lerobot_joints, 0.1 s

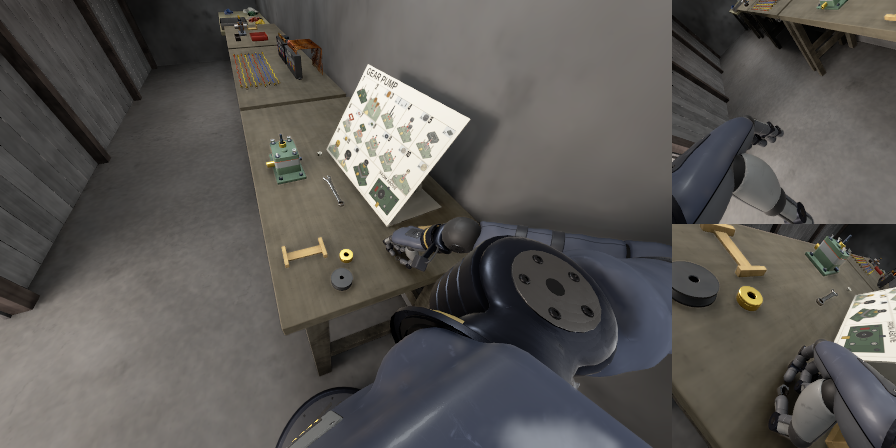R joints 99 129 -132 135 44 -35 25, 269 -431 857, 0 0 -100, 100 -4 0, 9, tips 17 30 106, 18 64 108, 7 44 73, -10 41 65, -21 38 58. L joints 83 101 -68 121 105 -65 -10, 400 399 1093, 0 0 -100, -87 50 0, 96, tips 15 12 123, 21 -106 124, 4 -106 125, -13 -107 122, -28 -104 102. Torso joints 709. Base. Head -42 48. Camera 109 -53 1419, 50 -45 -74, -67 -74 0
{"right_j1.pos": 98.9, "right_j2.pos": 129.1, "right_j3.pos": -132.0, "right_j4.pos": 134.7, "right_j5.pos": 44.0, "right_j6.pos": -35.1, "right_j7.pos": 25.4, "right_grip.pos": 10, "right_thumb_x.pos": 17.4, "right_thumb_y.pos": 29.9, "right_thumb_z.pos": 106.5, "right_index_x.pos": 17.5, "right_index_y.pos": 64.4, "right_index_z.pos": 107.8, "right_middle_x.pos": 6.6, "right_middle_y.pos": 43.8, "right_middle_z.pos": 73.5, "right_ring_x.pos": -9.8, "right_ring_y.pos": 40.6, "right_ring_z.pos": 64.6, "right_little_x.pos": -21.0, "right_little_y.pos": 38.0, "right_little_z.pos": 57.5, "left_j1.pos": 82.5, "left_j2.pos": 101.1, "left_j3.pos": -68.2, "left_j4.pos": 120.6, "left_j5.pos": 104.9, "left_j6.pos": -65.0, "left_j7.pos": -9.9, "left_grip.pos": 100, "left_thumb_x.pos": 15.1, "left_thumb_y.pos": 12.0, "left_thumb_z.pos": 123.1, "left_index_x.pos": 21.1, "left_index_y.pos": -105.7, "left_index_z.pos": 124.2, "left_middle_x.pos": 4.0, "left_middle_y.pos": -106.2, "left_middle_z.pos": 125.3, "left_ring_x.pos": -12.5, "left_ring_y.pos": -106.9, "left_ring_z.pos": 121.5, "left_little_x.pos": -28.1, "left_little_y.pos": -104.4, "left_little_z.pos": 102.2, "t1.pos": 708.8, "forward.pos": 0.0, "left.pos": 0.0, "turn_left.pos": 0.0, "pan.pos": -41.9, "tilt.pos": 48.0}

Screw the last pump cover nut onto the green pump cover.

{"right_j1.pos": 99.3, "right_j2.pos": 128.9, "right_j3.pos": -132.8, "right_j4.pos": 134.3, "right_j5.pos": 43.4, "right_j6.pos": -34.9, "right_j7.pos": 25.6, "right_grip.pos": 10, "right_thumb_x.pos": 17.4, "right_thumb_y.pos": 30.0, "right_thumb_z.pos": 106.7, "right_index_x.pos": 17.3, "right_index_y.pos": 64.3, "right_index_z.pos": 107.7, "right_middle_x.pos": 6.6, "right_middle_y.pos": 44.1, "right_middle_z.pos": 73.1, "right_ring_x.pos": -9.9, "right_ring_y.pos": 40.8, "right_ring_z.pos": 65.3, "right_little_x.pos": -21.2, "right_little_y.pos": 39.2, "right_little_z.pos": 58.9, "left_j1.pos": 82.5, "left_j2.pos": 101.0, "left_j3.pos": -68.2, "left_j4.pos": 120.6, "left_j5.pos": 104.8, "left_j6.pos": -65.0, "left_j7.pos": -9.8, "left_grip.pos": 100, "left_thumb_x.pos": 15.1, "left_thumb_y.pos": 12.0, "left_thumb_z.pos": 123.1, "left_index_x.pos": 21.1, "left_index_y.pos": -105.7, "left_index_z.pos": 124.2, "left_middle_x.pos": 4.0, "left_middle_y.pos": -106.2, "left_middle_z.pos": 125.3, "left_ring_x.pos": -12.5, "left_ring_y.pos": -106.9, "left_ring_z.pos": 121.5, "left_little_x.pos": -28.1, "left_little_y.pos": -104.4, "left_little_z.pos": 102.2, "t1.pos": 708.8, "forward.pos": 0.0, "left.pos": 0.0, "turn_left.pos": 0.0, "pan.pos": -41.9, "tilt.pos": 48.0}
